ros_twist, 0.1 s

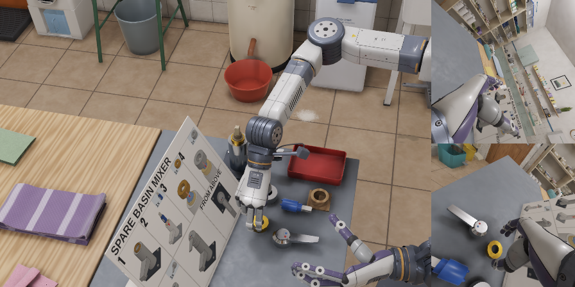R 592 -45 53, -1 0 -100, 40 92 0, 63, tips 15 8 124, 24 86 126, 7 86 125, -10 40 66, -22 39 60. L 520 233 337, 72 -67 15, -69 -70 18, 96, tips 15 12 123, 21 -106 124, 4 -106 125, -13 -107 122, -28 -104 102. Camera 685 781 1218, 0 -68 -73, -99 8 -7

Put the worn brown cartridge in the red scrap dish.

right_twist: {linear: {x: 0.000, y: 0.000, z: 0.000}, angular: {x: 0.00, y: 0.00, z: 0.00}}
right_gripper: {position: 0.064}
right_thumb: {thumb_x: 0.000, thumb_y: -0.061, thumb_z: 0.000}
right_index: {index_x: -0.021, index_y: 0.060, index_z: 0.000}
right_middle: {middle_x: -0.010, middle_y: -0.161, middle_z: -0.105}
right_ring: {ring_x: 0.000, ring_y: 0.000, ring_z: 0.000}
right_little: {little_x: 0.000, little_y: 0.000, little_z: 0.000}
left_twist: {linear: {x: 0.000, y: 0.000, z: 0.000}, angular: {x: 0.00, y: 0.00, z: 0.00}}
left_gripper: {position: 0.096}
left_thumb: {thumb_x: 0.000, thumb_y: 0.000, thumb_z: 0.000}
left_index: {index_x: 0.000, index_y: 0.000, index_z: 0.000}
left_middle: {middle_x: 0.000, middle_y: 0.000, middle_z: 0.000}
left_ring: {ring_x: 0.000, ring_y: 0.000, ring_z: 0.000}
left_little: {little_x: 0.000, little_y: 0.000, little_z: 0.000}
